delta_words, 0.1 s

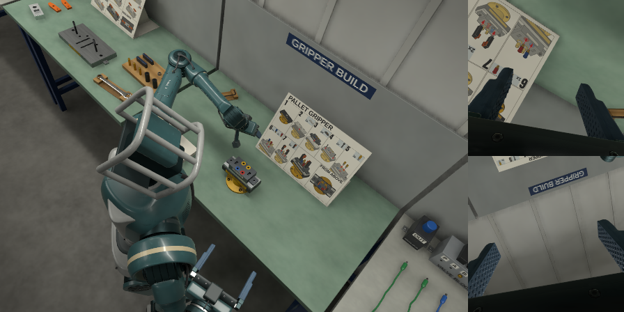R 88 830 254, 51 7 86, -86 -8 51, 110. L 192 1076 873, 43 83 35, -84 23 50, 72. Base. Camera 1253, 9 82 57, 99 -11 0

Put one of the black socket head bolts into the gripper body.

R right 0 L right 3 up 3 away 21 tipnear 6 ccw 8 tipright 9 B500500500
